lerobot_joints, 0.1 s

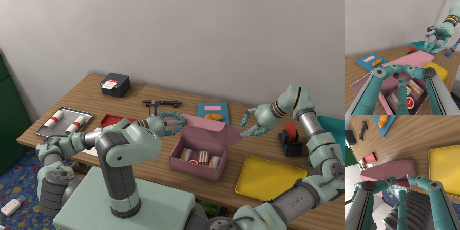R joints 84 42 -67 77 -101 100 -41, 584 -179 194, 5 60 -80, -69 -56 -46, 32, tips 0 -24 147, 21 12 146, -21 12 146. L joints 54 47 -59 128 -163 44 -18, 547 57 211, 69 -70 -19, -46 -62 63, 1, tips 0 10 145, 6 -1 143, -8 -5 144. Torso joints 283. Base. Camera -327 -280 1017, 71 31 -64, 36 -93 -5
{"right_j1.pos": 83.9, "right_j2.pos": 42.3, "right_j3.pos": -67.3, "right_j4.pos": 77.4, "right_j5.pos": -100.7, "right_j6.pos": 100.0, "right_j7.pos": -40.9, "right_grip.pos": 22, "right_thumb_x.pos": 0.0, "right_thumb_y.pos": -23.6, "right_thumb_z.pos": 146.9, "right_index_x.pos": 20.7, "right_index_y.pos": 12.0, "right_index_z.pos": 146.5, "right_middle_x.pos": -20.7, "right_middle_y.pos": 11.8, "right_middle_z.pos": 146.4, "left_j1.pos": 54.4, "left_j2.pos": 47.1, "left_j3.pos": -58.5, "left_j4.pos": 127.6, "left_j5.pos": -163.3, "left_j6.pos": 43.8, "left_j7.pos": -18.0, "left_grip.pos": 1, "left_thumb_x.pos": 0.0, "left_thumb_y.pos": 9.6, "left_thumb_z.pos": 144.8, "left_index_x.pos": 6.2, "left_index_y.pos": -0.8, "left_index_z.pos": 143.5, "left_middle_x.pos": -8.1, "left_middle_y.pos": -4.8, "left_middle_z.pos": 144.1, "t1.pos": 282.9, "forward.pos": 0.0, "left.pos": 0.0, "turn_left.pos": 0.0}

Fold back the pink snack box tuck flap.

{"right_j1.pos": 85.7, "right_j2.pos": 40.3, "right_j3.pos": -69.2, "right_j4.pos": 70.1, "right_j5.pos": -99.2, "right_j6.pos": 102.8, "right_j7.pos": -56.5, "right_grip.pos": 22, "right_thumb_x.pos": 0.0, "right_thumb_y.pos": -23.6, "right_thumb_z.pos": 146.8, "right_index_x.pos": 20.6, "right_index_y.pos": 11.9, "right_index_z.pos": 146.5, "right_middle_x.pos": -21.0, "right_middle_y.pos": 11.9, "right_middle_z.pos": 146.5, "left_j1.pos": 37.7, "left_j2.pos": 41.1, "left_j3.pos": -45.2, "left_j4.pos": 125.3, "left_j5.pos": -166.1, "left_j6.pos": 37.1, "left_j7.pos": -33.0, "left_grip.pos": 0, "left_thumb_x.pos": 0.0, "left_thumb_y.pos": 4.3, "left_thumb_z.pos": 142.1, "left_index_x.pos": 0.3, "left_index_y.pos": 0.2, "left_index_z.pos": 140.8, "left_middle_x.pos": -2.1, "left_middle_y.pos": -0.8, "left_middle_z.pos": 141.1, "t1.pos": 283.6, "forward.pos": 0.0, "left.pos": -0.2, "turn_left.pos": 0.0}
